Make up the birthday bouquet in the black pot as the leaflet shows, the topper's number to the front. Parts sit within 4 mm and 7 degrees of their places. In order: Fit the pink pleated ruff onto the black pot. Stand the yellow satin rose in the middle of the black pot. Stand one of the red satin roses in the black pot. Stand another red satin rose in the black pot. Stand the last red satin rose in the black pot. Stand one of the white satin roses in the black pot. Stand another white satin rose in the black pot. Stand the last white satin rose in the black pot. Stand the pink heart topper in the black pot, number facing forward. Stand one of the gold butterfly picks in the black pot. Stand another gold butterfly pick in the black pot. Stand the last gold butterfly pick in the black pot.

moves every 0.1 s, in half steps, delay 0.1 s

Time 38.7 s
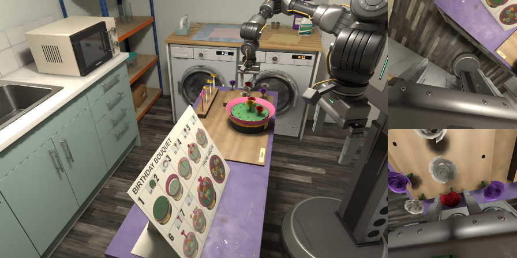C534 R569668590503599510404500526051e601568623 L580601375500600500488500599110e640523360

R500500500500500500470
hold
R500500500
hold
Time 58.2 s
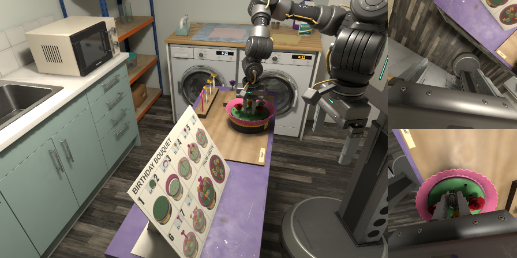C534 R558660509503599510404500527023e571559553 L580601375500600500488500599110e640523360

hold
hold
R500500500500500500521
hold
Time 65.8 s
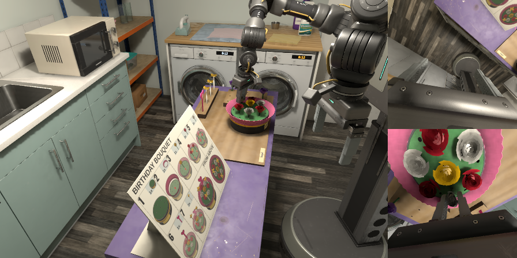C534 R552658532492599508429500430023e575557576 L580601375500600500488500599110e640523360

R500512500
hold
hold
hold
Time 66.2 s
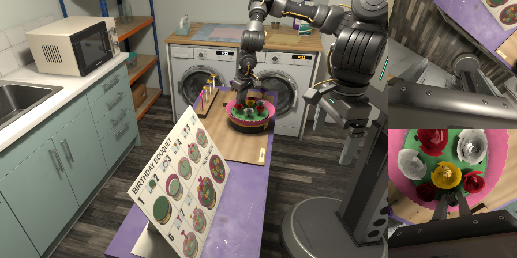C534 R552661532492599508429500430023e574560576 L580601374500600500488500599110e640523360

R500502500499500498521
hold
hold
hold
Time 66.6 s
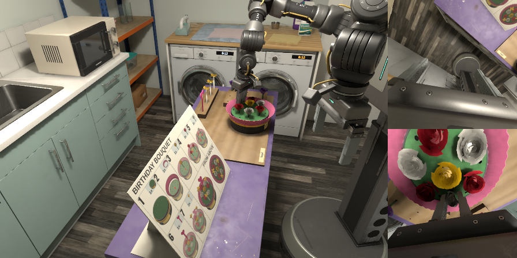C534 R551661532493599507429500430032e574560576 L580601375500600500488500599110e640523360

hold
hold
R503488501
R503470501
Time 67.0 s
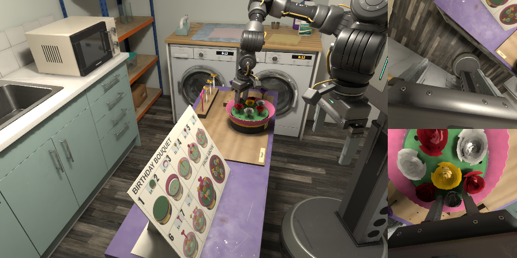C534 R551661532493599507429500430044e574560576 L580601375500600500488500599110e640523360

R484454504500508500480
R455446513499522498500
R424450522496544497500
R401462527494568497500
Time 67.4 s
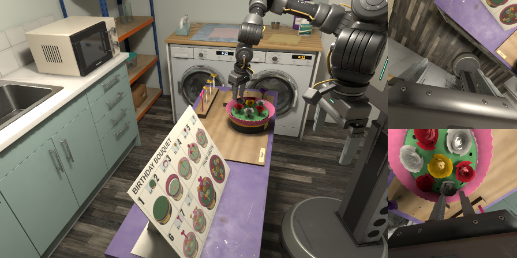C534 R547652533494600507423500436026e575556576 L580601375500600500488500599110e640523360

R391472530492586497500
R391476528492596497500
R391476530492594497500
R391478528493584499500e481520422
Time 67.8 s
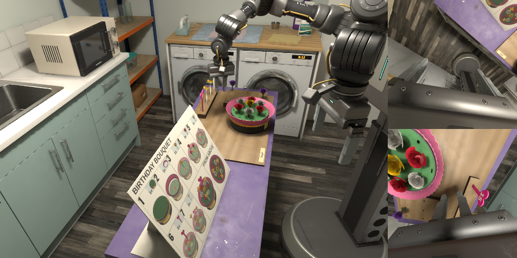C534 R526647538500600504401500488024e574557572 L580601375500600500488500599110e640523360

R403486526495562503500
R426502519497538504500
R458514511499518503500
hold
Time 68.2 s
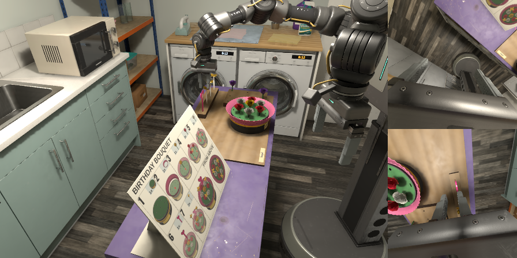C534 R510645542501600500403501525024e570563558 L580601374500600500488500599110e640523360

R495504503
hold
hold
R500518500
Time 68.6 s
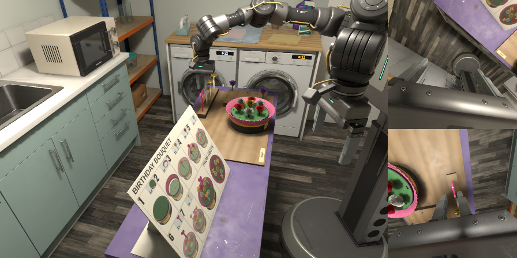C534 R508646543500600500403500526024e570565555 L580601375500600500488500599110e640523360

R498538501
R498552501
R498546501
R500530500
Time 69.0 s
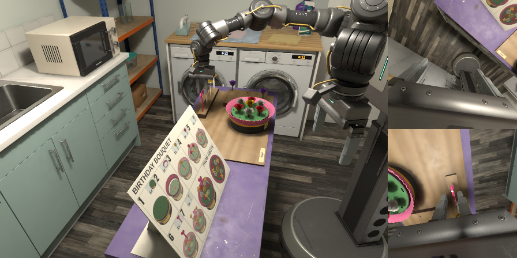C534 R508653543500600500403500526024e569569555 L580601375500600500488500599110e640523360

hold
hold
R500498500500500500476
hold
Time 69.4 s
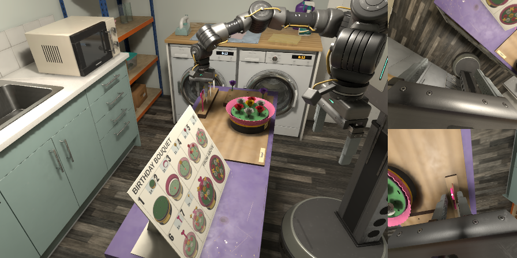C534 R508655543500600500403500526024e569571555 L580601374500600500488500599110e640523360

hold
R500500500
hold
hold
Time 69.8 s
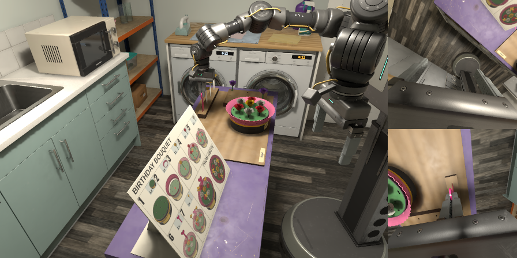C534 R508655543500600500403500526003e569571555 L580601375500600500488500599110e640523360

R500496500
R500482500
R500464500
R502442499
R509428495
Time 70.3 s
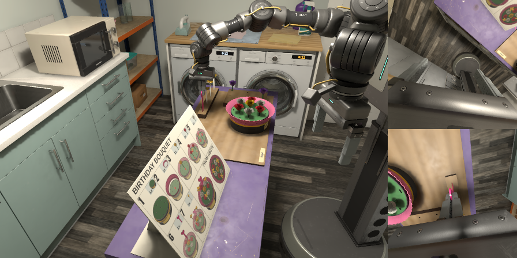C534 R508652543500600500403500526002e569569555 L580601375500600500488500599110e640523360

R533424485
R562430472
R585444460
R597456456e530438566
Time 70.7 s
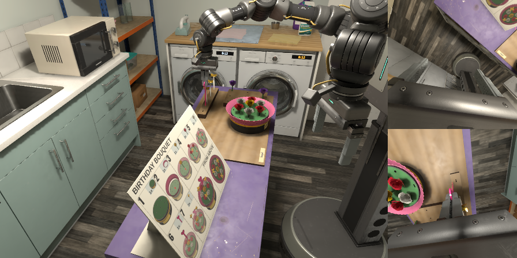C534 R513639540499600500403499526002e572558561 L580601374500600500488500599110e640523360

R602466453e530440548
R603468450e528446537
R596478454e521464527
R584490458
